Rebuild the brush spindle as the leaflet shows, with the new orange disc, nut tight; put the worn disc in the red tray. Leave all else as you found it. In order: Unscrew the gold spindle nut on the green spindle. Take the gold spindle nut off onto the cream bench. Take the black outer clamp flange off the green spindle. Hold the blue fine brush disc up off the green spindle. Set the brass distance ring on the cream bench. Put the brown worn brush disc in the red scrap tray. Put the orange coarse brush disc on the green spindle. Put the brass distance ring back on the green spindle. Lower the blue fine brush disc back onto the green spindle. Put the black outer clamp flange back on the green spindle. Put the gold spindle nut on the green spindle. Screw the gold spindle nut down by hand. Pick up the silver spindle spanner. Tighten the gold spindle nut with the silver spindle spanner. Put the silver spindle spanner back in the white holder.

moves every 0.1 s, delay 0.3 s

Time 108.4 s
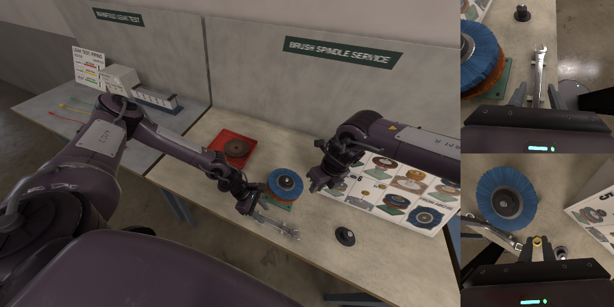C550 R570643325500600500593500535018e599547262 L529669310560574470456500410044e429568329

R483499510500482500500
R483499510500482500500
R483498510501482500500
R484498510500481500500
R484499509500481500500
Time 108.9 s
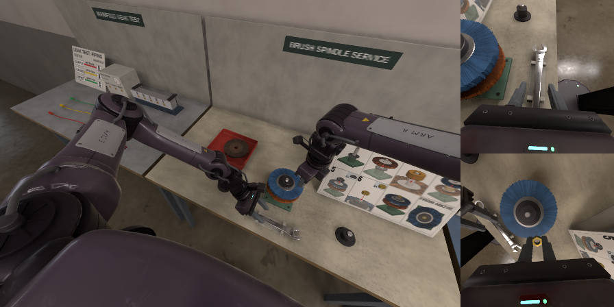C550 R561643331500600500575500566018e591546269 L529669310560574470456500410044e429568329

R485499509501482500500
R488501507500483500500
R492503504500484500500
R496505501500486501500
R499506500500488501500
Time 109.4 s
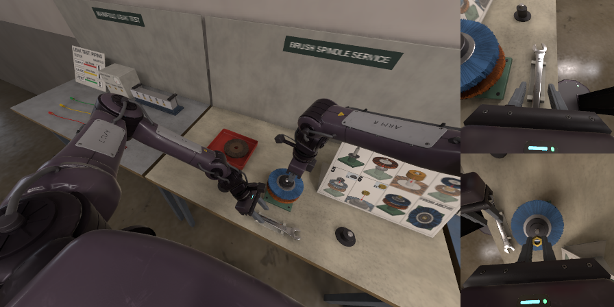C550 R553643337500600500548500588018e582545274 L529669310560574470456500410044e429568329

R500505499500491500500
R500502498501494500500
R501501498501497500500
R501500498
hold
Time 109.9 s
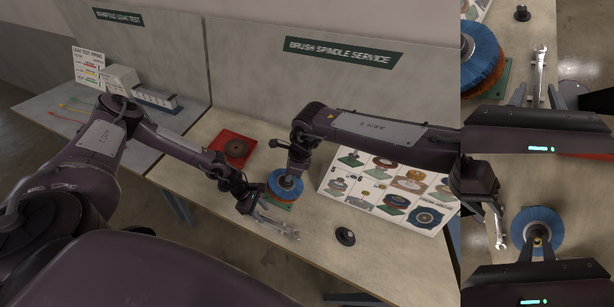C550 R551646338500600500529500596018e580545275 L529669309560574470456500410044e429568329

hold
hold
hold
R501499497
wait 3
R501500499
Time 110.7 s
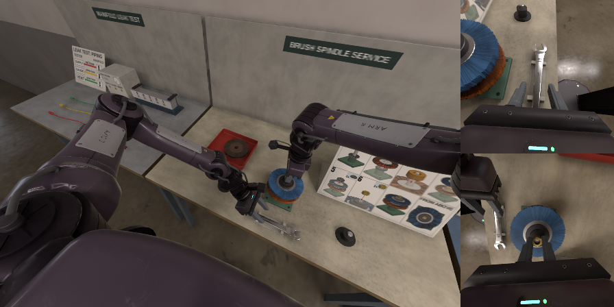C550 R551646337500600500528500596018e580545275 L529669310560574470456500410044e429568329

hold
R501501498
R501503498
R501504498
R500503498500503500500
R500501498500519500500
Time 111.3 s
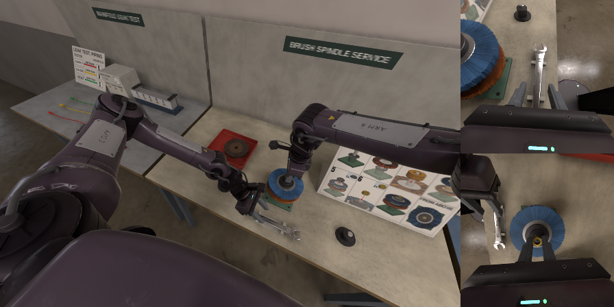C550 R552647337500600500528500596018e580545275 L529669310560574470456500410044e429568329

R500501498500536500500
R500501498500547500500
R500501499500553500500
R500501499500555500500
R501501499500555500500e499508501
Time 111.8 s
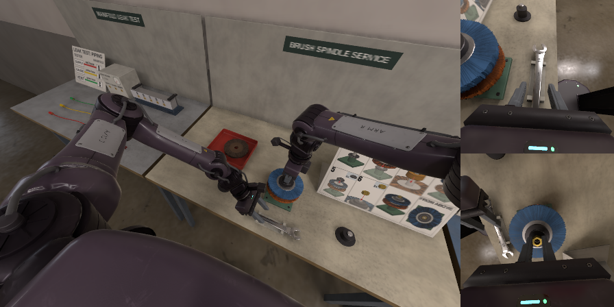C550 R552648338500600500569500573018e581550275 L529669310560574470456500410044e429568329

R501501499500555500500e499501502 L500500499
R501501499500555500500e499502502
R501501499500556500500e499503502
R501500499500556500500e497502501
R501501499500555500500e497503501
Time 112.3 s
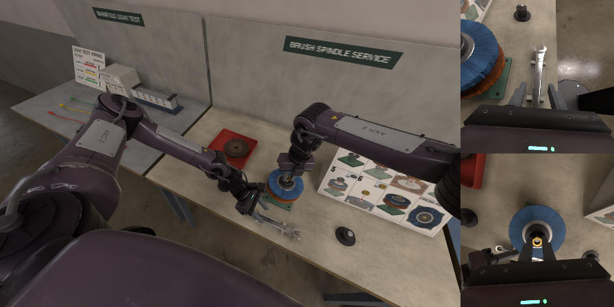C550 R552648338500600500598500478018e582553275 L529669310560574470456500410044e429568329

R501501499500555500500e498502502
R501501498500555500500e497499501
R501501498500555500500e498501501
R501501498500555500500e498503501
R501501498500555500500e496503502
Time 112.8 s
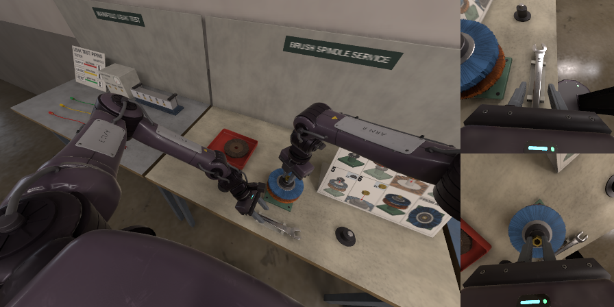C550 R552647338500600500531500405018e582552275 L529668310560574470456500410044e429568329

R501501498500555500500e496502502 Le502501500
R501501498500555500500e497501502
R501500498500555500500e498502502
R501501498500555500500e498502501
R501501498500554500500e497501502
